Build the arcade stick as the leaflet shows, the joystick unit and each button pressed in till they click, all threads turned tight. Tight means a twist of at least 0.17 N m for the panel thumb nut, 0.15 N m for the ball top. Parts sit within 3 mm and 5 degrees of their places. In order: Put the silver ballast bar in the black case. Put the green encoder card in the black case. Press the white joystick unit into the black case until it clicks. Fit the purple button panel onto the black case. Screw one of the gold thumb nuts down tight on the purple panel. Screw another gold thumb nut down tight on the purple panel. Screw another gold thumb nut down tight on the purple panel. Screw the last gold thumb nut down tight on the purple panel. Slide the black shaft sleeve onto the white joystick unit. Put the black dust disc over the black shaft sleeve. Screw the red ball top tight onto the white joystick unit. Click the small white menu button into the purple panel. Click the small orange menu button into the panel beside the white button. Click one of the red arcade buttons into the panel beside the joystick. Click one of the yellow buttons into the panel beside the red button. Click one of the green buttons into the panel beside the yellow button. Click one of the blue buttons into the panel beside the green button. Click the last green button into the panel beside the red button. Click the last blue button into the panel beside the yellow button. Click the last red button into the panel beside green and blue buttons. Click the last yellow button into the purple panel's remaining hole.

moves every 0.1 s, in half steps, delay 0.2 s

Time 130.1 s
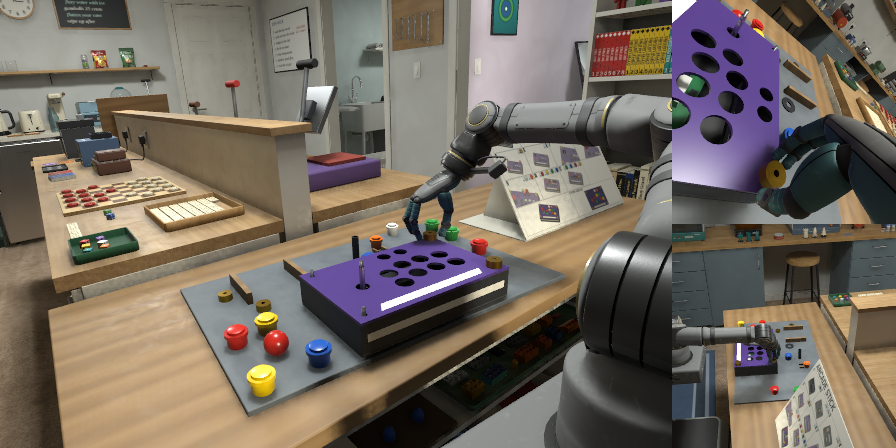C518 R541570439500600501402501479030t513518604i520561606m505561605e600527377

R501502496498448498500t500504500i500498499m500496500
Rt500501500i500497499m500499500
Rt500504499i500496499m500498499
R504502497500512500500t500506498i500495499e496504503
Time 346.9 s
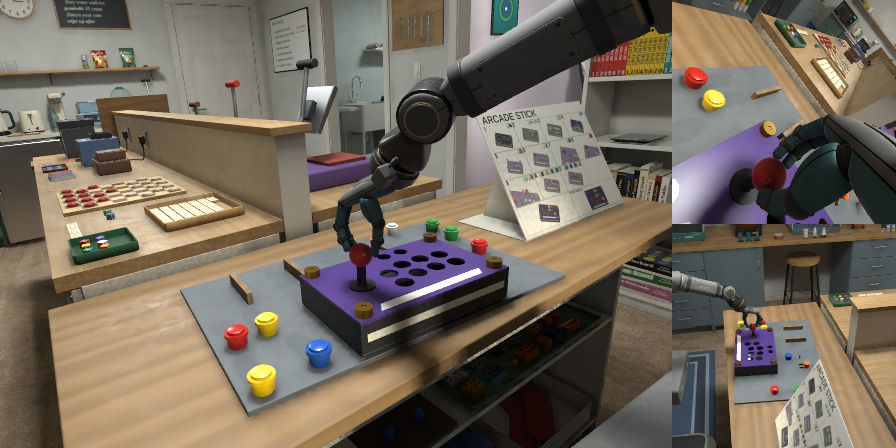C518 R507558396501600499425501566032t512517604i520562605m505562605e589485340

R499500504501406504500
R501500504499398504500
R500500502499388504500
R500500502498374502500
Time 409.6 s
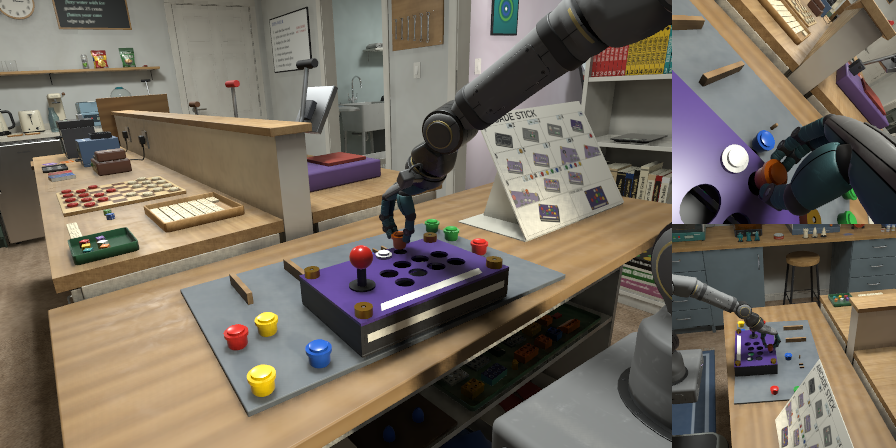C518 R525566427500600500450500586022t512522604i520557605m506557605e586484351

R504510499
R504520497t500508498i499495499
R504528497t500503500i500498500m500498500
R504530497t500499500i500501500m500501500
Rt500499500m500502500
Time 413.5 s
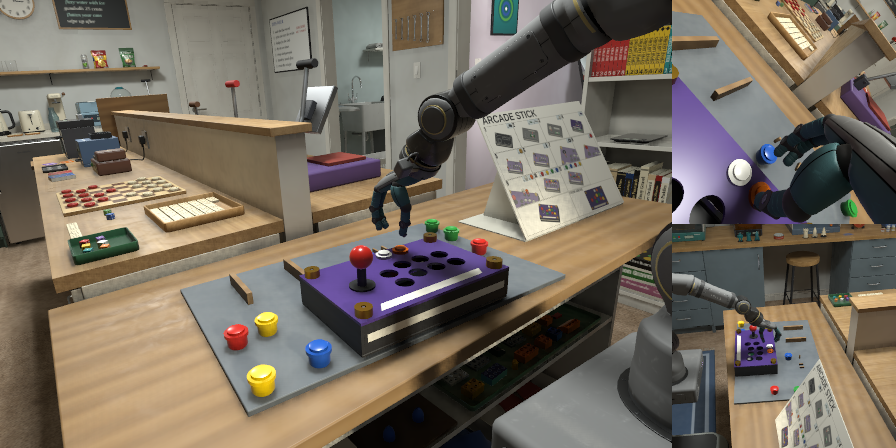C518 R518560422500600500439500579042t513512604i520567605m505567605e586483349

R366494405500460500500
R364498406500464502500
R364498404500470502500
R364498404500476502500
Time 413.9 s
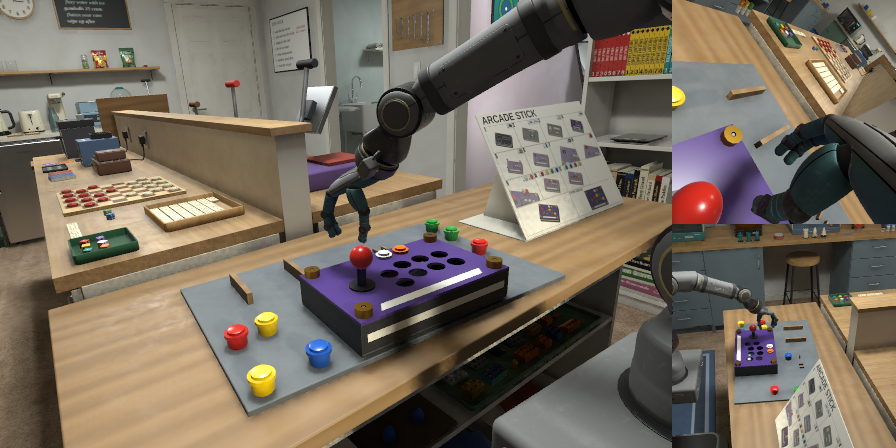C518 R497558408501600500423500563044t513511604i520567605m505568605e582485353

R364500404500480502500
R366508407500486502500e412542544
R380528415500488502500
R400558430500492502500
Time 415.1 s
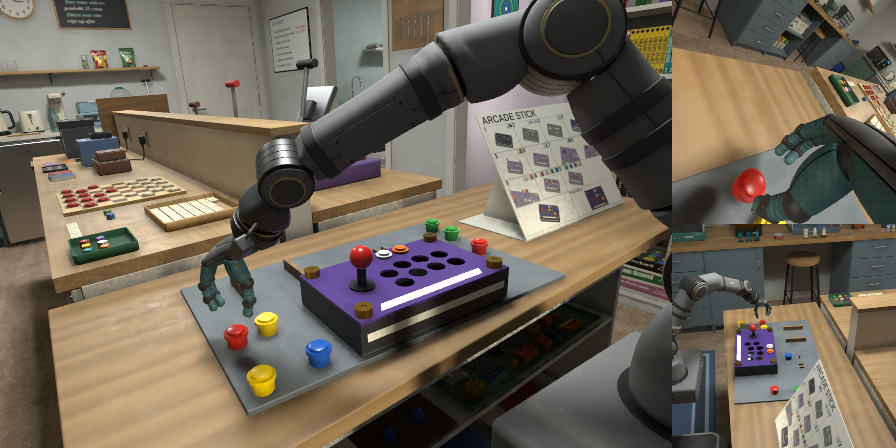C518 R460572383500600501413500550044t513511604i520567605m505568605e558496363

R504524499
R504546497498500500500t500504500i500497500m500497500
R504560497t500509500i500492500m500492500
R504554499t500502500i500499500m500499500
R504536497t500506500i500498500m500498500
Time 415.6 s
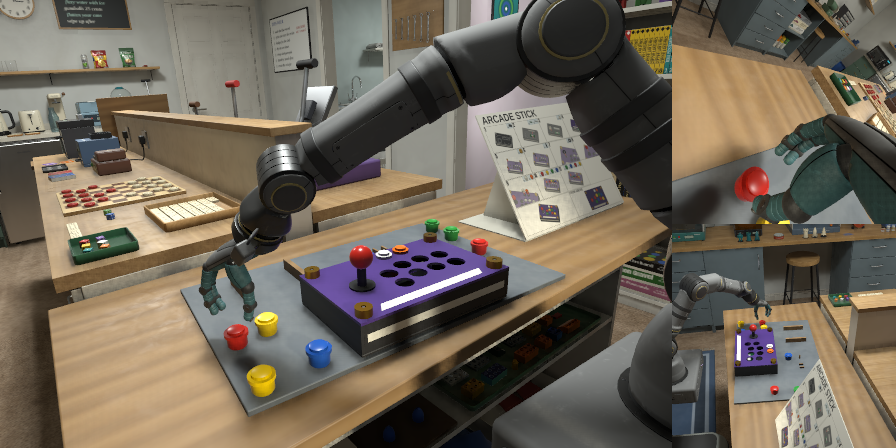C518 R460576383500600500413500550041t513512604i520566605m505566605e556498363

R506520499t500503500i500496500m500497500
Rt500504500m500495500
Rt500504500i500495500m500495500
Rt500502500i500499500m500499500
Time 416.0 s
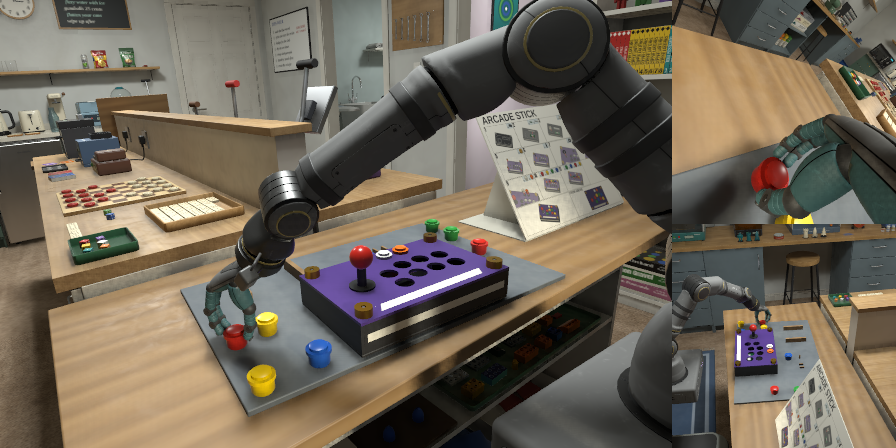C518 R460582383500600500413500550032t513518604i520563605m505563605e555499363

Rt500507499i500497499m500498499
Rt501511497i499495498m500496498
Rt501513497i499494499m500495498
Rt501513497i499493499m500494499
R502496500
R504472499
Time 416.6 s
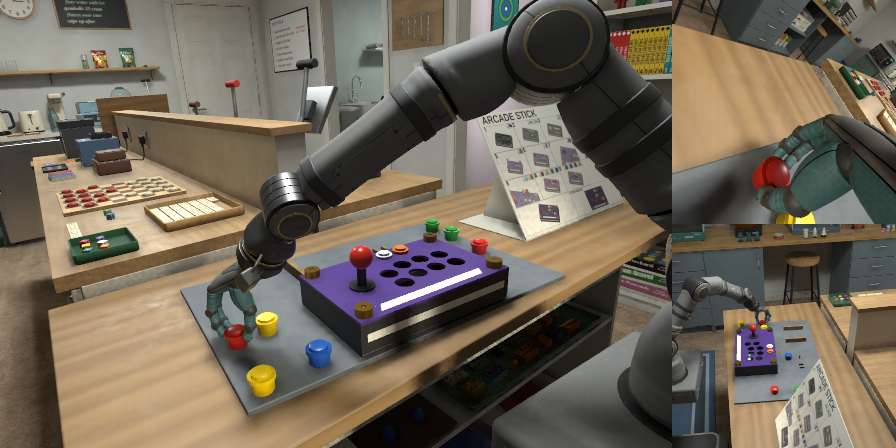C518 R460582383500600500413500550028t513520604i520560605m505560605e555499363

R512444502
R541416514
R575404527
R607404540
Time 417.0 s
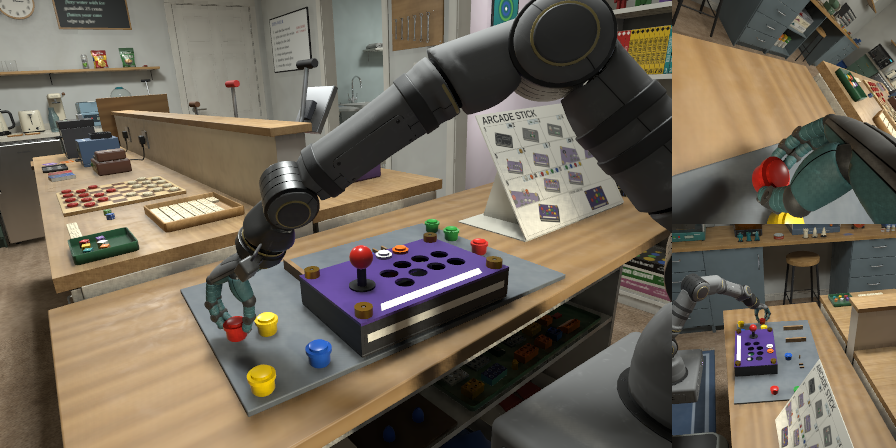C518 R462575384500600500413500550028t513519604i520560605m505560605e558496363

R627412547500502500500
R637418552
R642420553
R646422552500502498500
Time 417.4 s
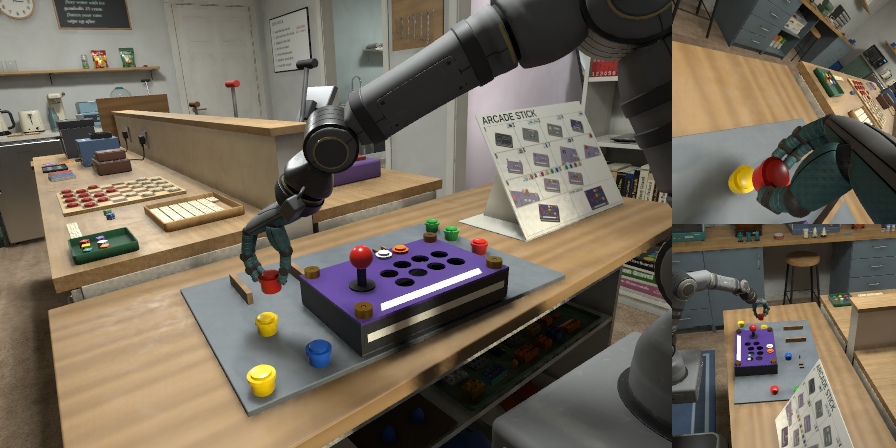C518 R479561391499600500414499551028t513519604i520560605m505560605e575487357

R646426552
R643436551
R635452548
R616494541500500500500
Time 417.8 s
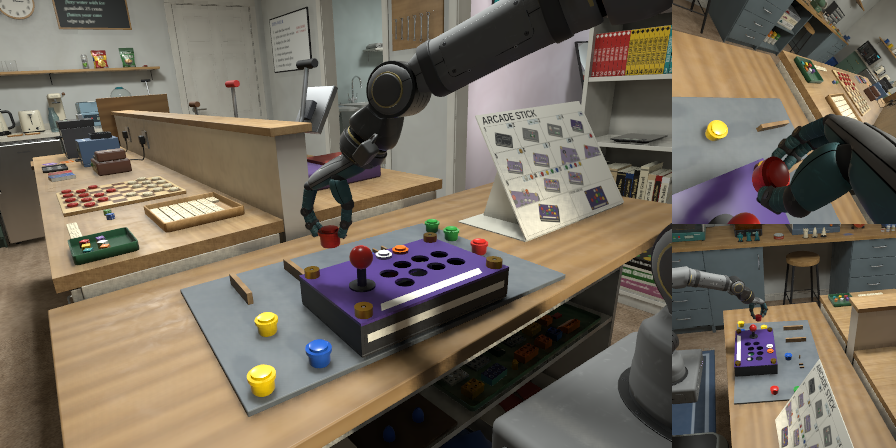C518 R501549400500600500415500552028t513519604i520560605m505560605e586483341

R590540533500502500500
R560582519
R534602511
R519598503
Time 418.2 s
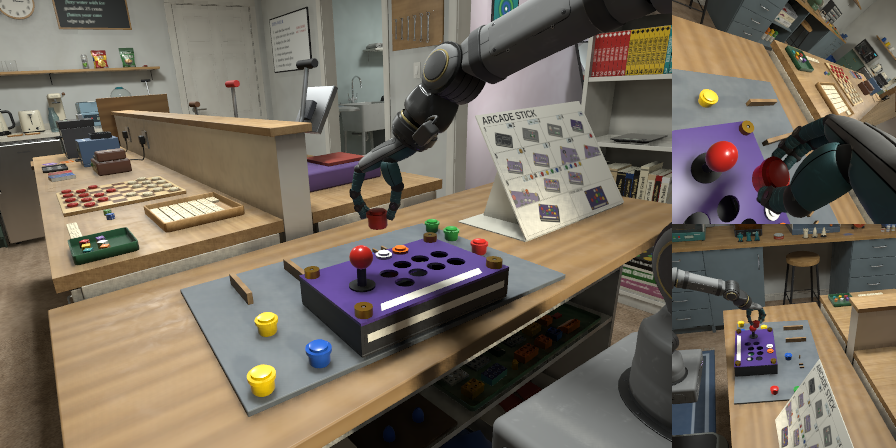C518 R516551406500600500415500552028t513519604i520560605m505560605e588483335

R510582498
R506552497
hold
hold
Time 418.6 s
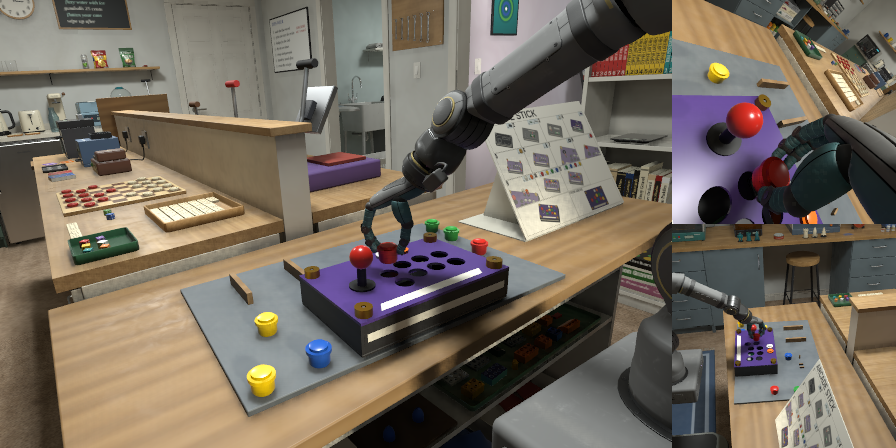C518 R517565406500600500415500553028t513519604i520560605m505560605e587483341

R506504499
hold
hold
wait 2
R506510497
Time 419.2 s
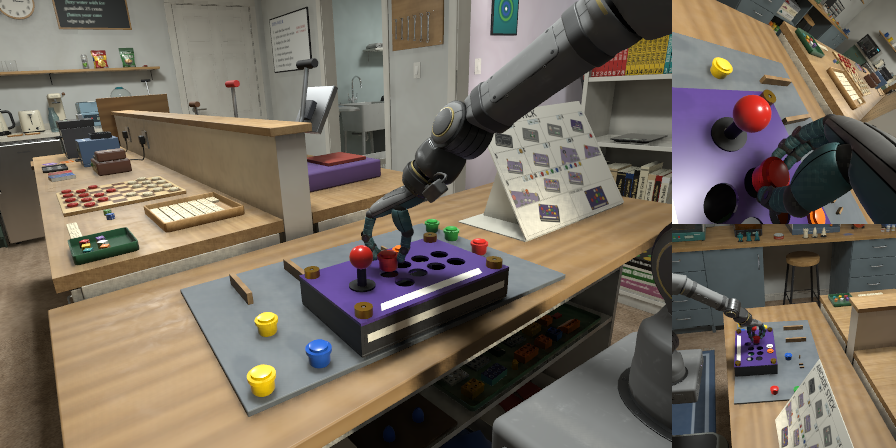C518 R517566406500600500415500553028t513519604i520560605m505560605e587483341

R505520495t501509498i499495499m500496498
R505528495t500503500i500498500m500498500
R505530495t500499500i500501500m500501500
R506524497t500499500i500501500m500501500
Rt500499500i500502500m500502500
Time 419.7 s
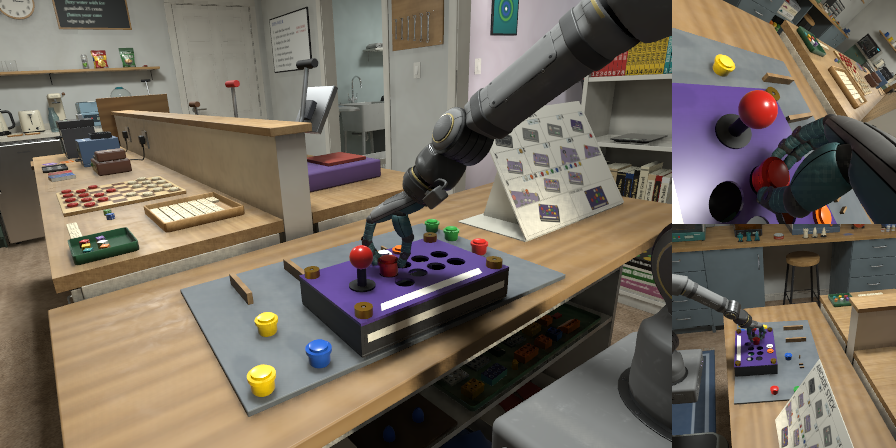C518 R517569406500600500415500553030t513518605i520560606m505561606e587483343

Rt500498500i500503500m500503500
Rt500497500i500503500m500503500
Rt500498500
hold
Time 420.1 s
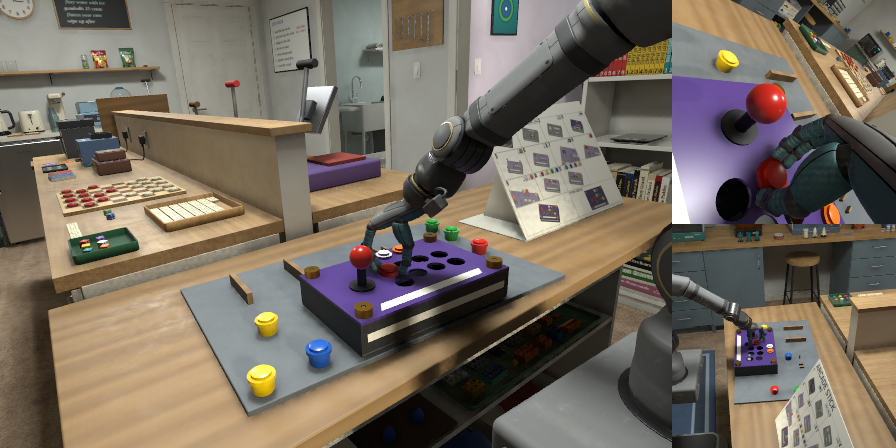C518 R517571406500600500415500553035t513516605i520563606m505564606e587483344

hold
hold
hold
Rt500499500
R506504499
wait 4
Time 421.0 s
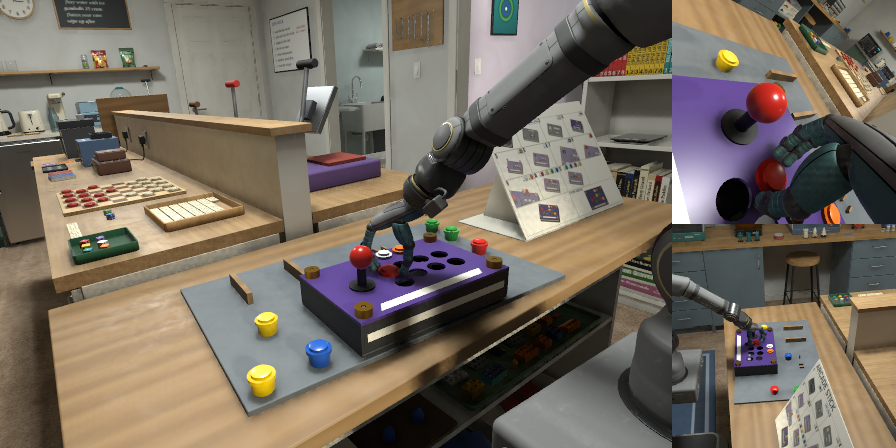C518 R517571406500600500415500553037t512514605i520564606m505564606e586483344

R506492497
R506484497t500503500i500496500m500497500
R506480499t500509500i500494500m500491500
R506484499t500508500i500494500m500494500
Rt500505500i500494500m500494500
Rt500504500i500494500m500495500
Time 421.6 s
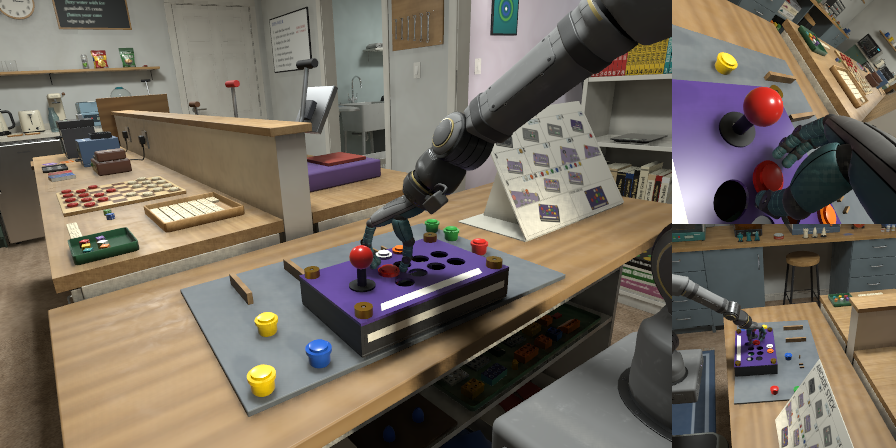C518 R517569405500600500415500553032t512517605i520561606m505562606e587483343

Rt500503499i499497499m500497499
Rt500501500i500498500m500498500
R506504499t500502499i500498499m500498499
R506508499t501505499i500496499m500496499
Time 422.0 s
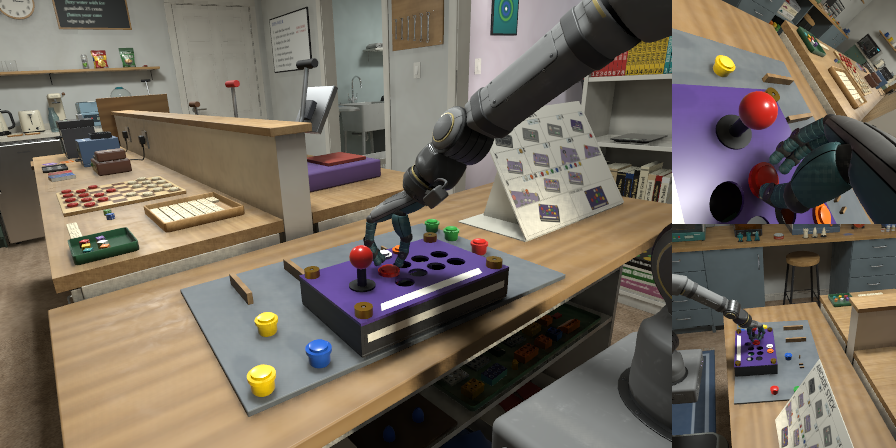C518 R517568406500600500415500553018t513524604i520554605m505554605e587483342

R506514499t501500500i500499500m500499500
R506518497t500504500i499498500m500498500
R506522497t500498501i500502501m500502501
R506524497
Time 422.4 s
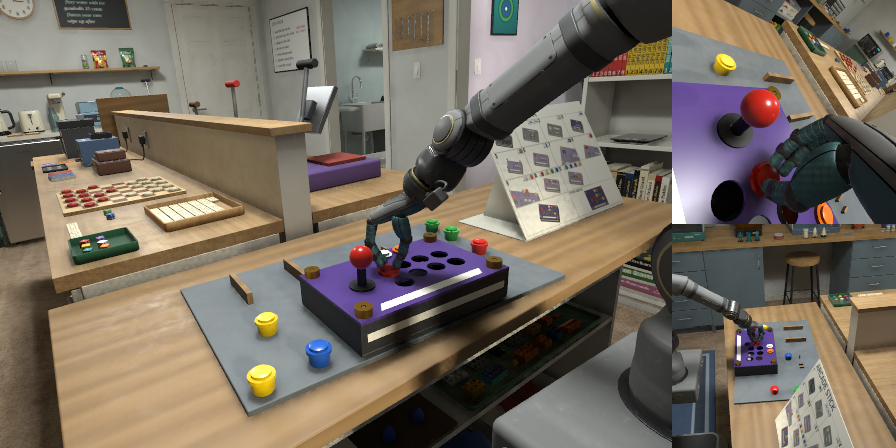C518 R517569406500600500415500553013t513526604i520552605m505552604e587483343

R508524497498500500500m500503501
R508522497t499498500m500504502
hold
hold
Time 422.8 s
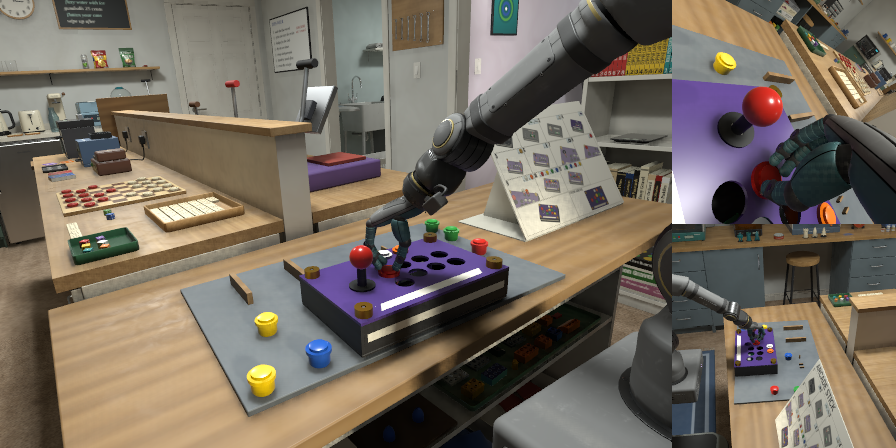C518 R517570406499600501415499553014t513526604i520553606m505551602e587483344

hold
R508490497t500495501i500504500m501510506
R505460495t500488500i500511499m501518505
R491420491498498500500t500481500i500515499m501526504
R470390486500496500500t500488500i500511500m500515500
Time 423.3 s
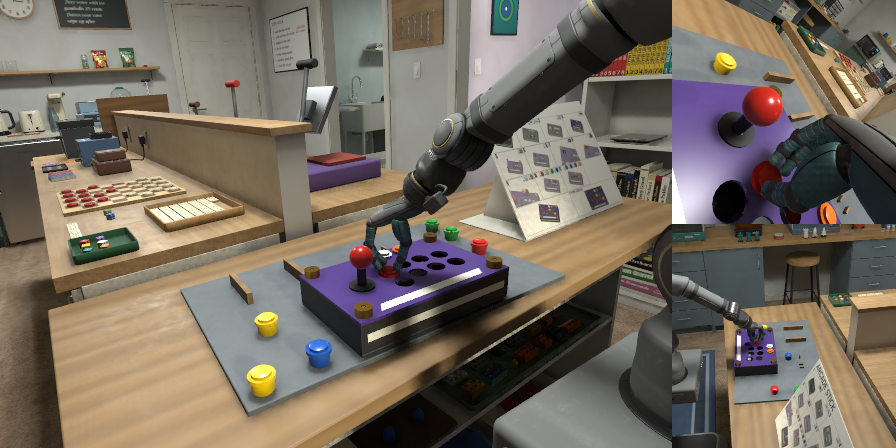C518 R517568406500600500415500553024t513521605i520557605m506559606e587483343

R432402476500492500500t500495500i500505500m500502498
R394434466500492500500m499495498
R363476454500490500500
R347506451500490502500t500501500
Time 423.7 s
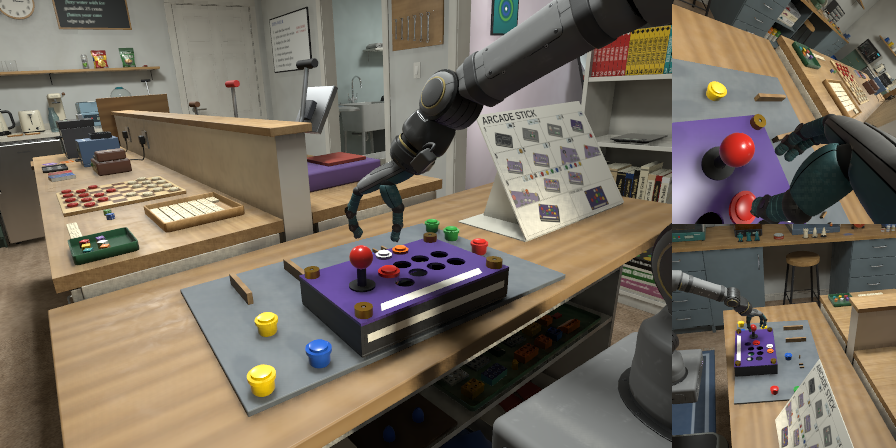C518 R511555403500600500414500550047t513510604i520568605m506571606e588483338

R344526447500490502500m500499500
R349542451501492504500
R370566457501492504500
R399590465500494502500
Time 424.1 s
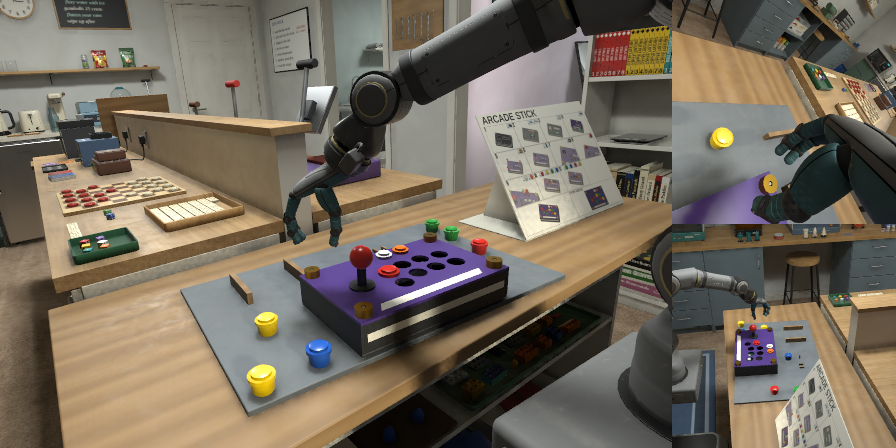C518 R484555395501600500411501545044t513511604i520567605m505568605e579486356

R437596475500494502500
R467586485
R489558492
R499532496
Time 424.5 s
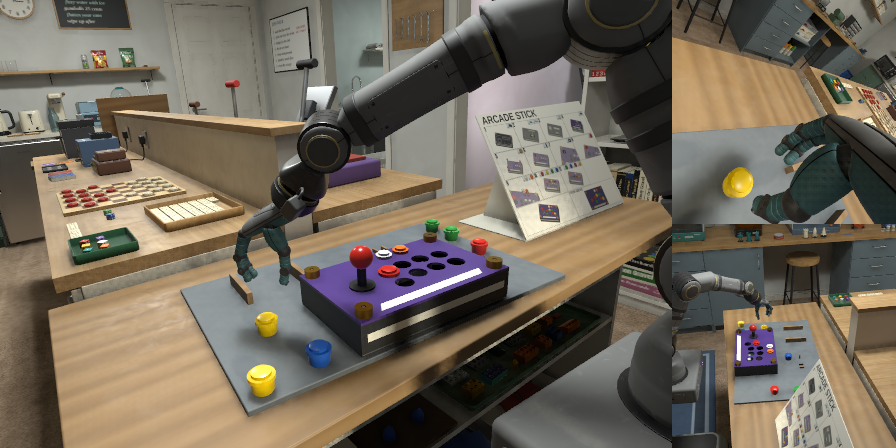C518 R470569391500600499410500543044t513511604i520567605m505568605e567492364

hold
hold
hold
hold
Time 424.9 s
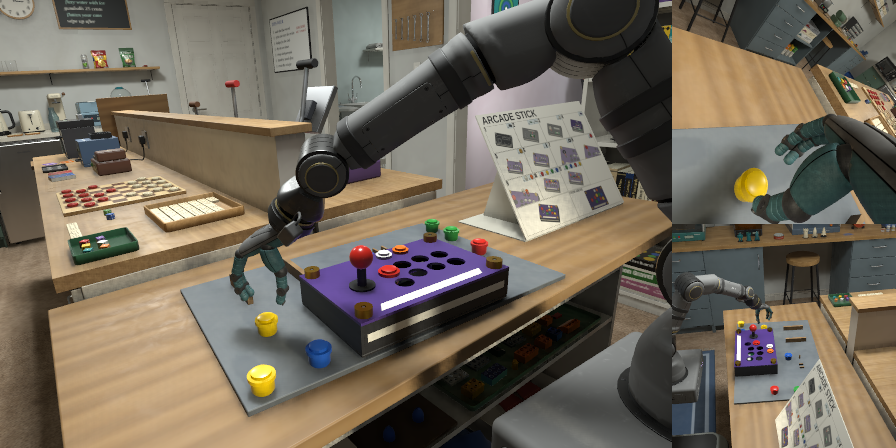C518 R470572390500600500409500542044t513511604i520567605m505568605e566493364

hold
hold
R502500500
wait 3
R502524500
R502546502t500503500i500497500m500497500
R502558502t500508500i500492500m500492500
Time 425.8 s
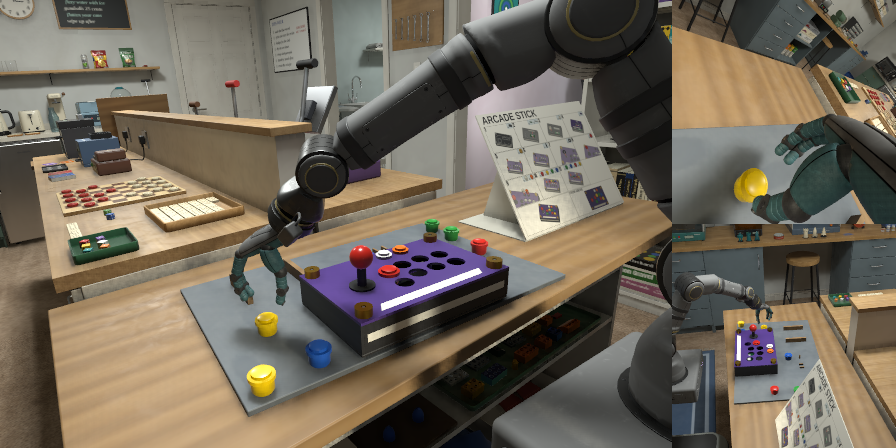C518 R470572390500600500409500542044t513511604i520567605m505568605e566493364

R504554499502500500500t500502500i500499500m500499500
R504536499t500506500i500498500m500498500
Rt500503500i500497500m500497500
Rt500504500
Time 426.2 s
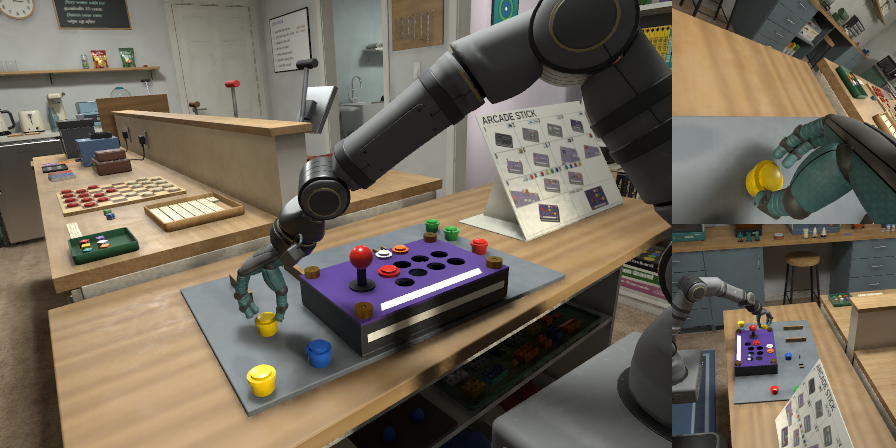C518 R470580391500600500409500542036t513515605i520563605m505564605e563495365

Rt500504500i500496500m500495500
Rt500501500i499500500m501500500
Rt500506499i500498500m500499500
Rt501510498i499496500m500497499
Rt501513497i500494499m499494498
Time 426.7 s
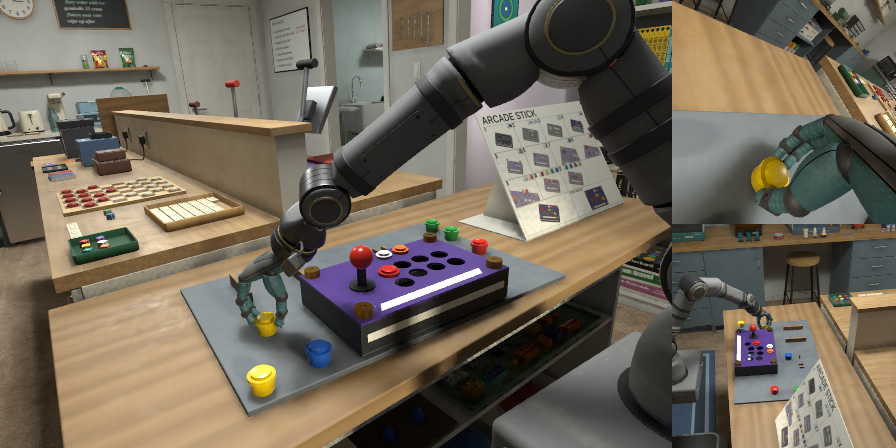C518 R470582391500600500409500542031t513518605i520561605m506561605e562495364

R504488499
R504462499t501512497i499492498m500493498
R506424499
R510388500
